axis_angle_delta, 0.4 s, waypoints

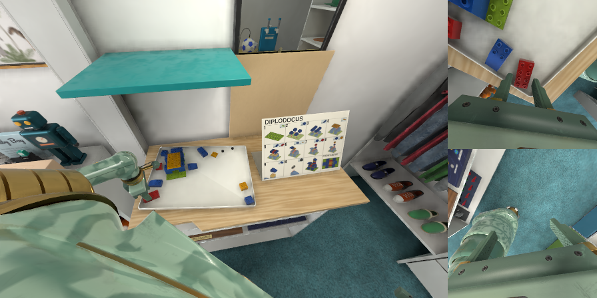R 246 -329 -4, 0 0 -100, 0 -100 0, 110. L 198 476 47, 1 0 -100, -54 -84 -1, 41. Base. Head 31 47. Camera 111 41 646, 58 35 -73, 51 -86 0

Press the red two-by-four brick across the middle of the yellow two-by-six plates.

right position: 0.0 0.0 0.0
left position: 0.3 -0.3 -1.1
base: 0.0 0.0 0.0
head: -0.1 0.0
